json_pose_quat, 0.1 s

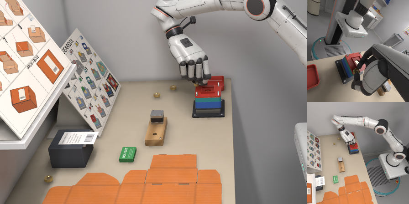R 513 -279 885, -4 2 -100, -62 79 4, 7, tips 24 46 155, 26 85 156, 9 63 90, -14 61 80, -32 60 72. Base. Camera 423 1433 1677, 13 -89 -44, -99 -10 -9
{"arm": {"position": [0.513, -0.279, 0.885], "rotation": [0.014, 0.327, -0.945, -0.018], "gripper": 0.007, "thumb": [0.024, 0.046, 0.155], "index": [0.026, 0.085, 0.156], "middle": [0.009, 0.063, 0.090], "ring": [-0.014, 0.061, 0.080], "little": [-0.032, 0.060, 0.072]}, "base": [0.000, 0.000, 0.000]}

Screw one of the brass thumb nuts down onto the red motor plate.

{"arm": {"position": [0.513, -0.280, 0.884], "rotation": [0.004, 0.289, -0.957, -0.021], "gripper": 0.006, "middle": [0.009, 0.064, 0.090], "little": [-0.032, 0.059, 0.074]}}
